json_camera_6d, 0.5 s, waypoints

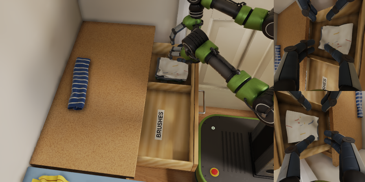R 187 -223 1233, -55 72 42, -83 -41 -39, 24, tips 0 -21 146, 12 20 147, -12 20 146. L 175 -151 1183, -42 -1 91, 83 41 39, 24, tips 0 22 146, 12 -20 146, -12 -20 146. Base. Camera 1697, -3 -57 -82
{"right": {"position": [0.187, -0.223, 1.233], "rotation": [0.109, 0.565, -0.818, -0.825, -0.407, -0.391], "gripper": 0.024, "thumb": [0.000, -0.021, 0.146], "index": [0.012, 0.020, 0.147], "middle": [-0.012, 0.020, 0.146]}, "left": {"position": [0.175, -0.151, 1.183], "rotation": [0.375, -0.912, 0.168, 0.826, 0.411, 0.387], "gripper": 0.024, "thumb": [0.000, 0.022, 0.146], "index": [0.012, -0.020, 0.146], "middle": [-0.012, -0.020, 0.146]}, "base": [0.000, 0.000, 0.000]}

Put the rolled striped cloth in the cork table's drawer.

{"right": {"position": [0.187, -0.226, 1.220], "rotation": [0.091, 0.598, -0.796, -0.802, -0.429, -0.415], "gripper": 0.024, "thumb": [0.000, -0.022, 0.146], "index": [0.012, 0.021, 0.147], "middle": [-0.012, 0.020, 0.146]}, "left": {"position": [0.149, -0.129, 1.153], "rotation": [0.357, -0.917, 0.176, 0.842, 0.398, 0.364], "gripper": 0.076, "thumb": [0.000, 0.051, 0.146], "index": [0.012, -0.049, 0.146], "middle": [-0.012, -0.049, 0.146]}, "base": [0.000, 0.000, 0.000]}
